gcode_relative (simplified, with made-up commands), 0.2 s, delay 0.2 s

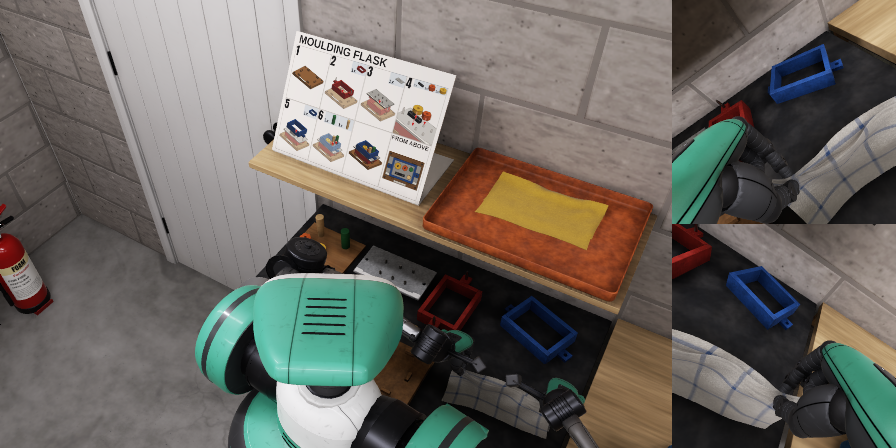R 426 -249 900, -3 12 -99, 100 9 -2, 0, tips 16 50 121, 16 65 124, 6 45 63, -10 43 56, -22 42 51. L 409 -53 899, 1 -13 -99, -100 -7 0, 0, tips 17 -40 123, 16 -55 124, 7 -45 62, -10 -43 56, -22 -42 51. Base. Camera -370 -382 2186, 53 47 -70, 63 -78 -4

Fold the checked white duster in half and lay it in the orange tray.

T1 G91 G1 X10.9 Y25.6 Z24.0 A0.3 B-0.6 C-1.1 S0.0
T2 G91 G1 X12.9 Y26.8 Z24.3 A-0.1 B-0.1 C-0.8 S0.0
